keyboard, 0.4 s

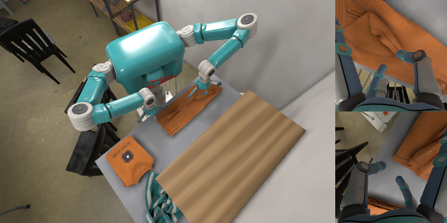R -149 885 393, 0 100 -2, 48 -1 -88, 30, tips 0 -22 123, 97 0 108, 0 22 123, -95 0 110. L 156 877 546, -1 100 0, 49 0 -87, 30, tips 0 21 123, 96 0 108, 0 -21 123, -96 0 108. Base. Camera 949, -6 90 42, 100 7 0

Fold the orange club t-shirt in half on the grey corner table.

R> d2 w1 q1 x1 L> a16 r2 s25 q1 x1 B -2 0 -0.1
